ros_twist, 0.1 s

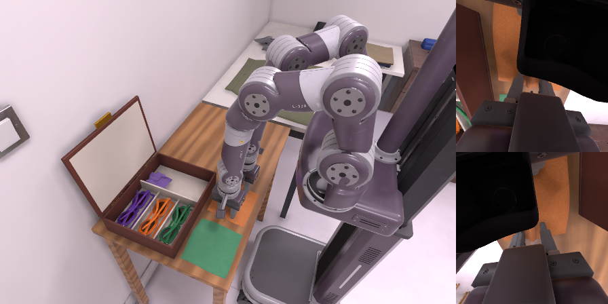R 308 59 14, 1 7 -100, 100 -8 1, 33. L 316 166 14, 0 -6 -100, -100 8 0, 33. Base. Camera 160 666 813, 23 -67 -70, -93 -37 5

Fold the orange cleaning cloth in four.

right_twist: {linear: {x: 0.000, y: 0.000, z: 0.000}, angular: {x: 0.00, y: 0.00, z: 0.00}}
right_gripper: {position: 0.033}
left_twist: {linear: {x: 0.000, y: 0.000, z: 0.000}, angular: {x: 0.00, y: 0.00, z: 0.00}}
left_gripper: {position: 0.030}
cmd_vel: {linear: {x: 0.000, y: 0.000}, angular: {z: 0.00}}
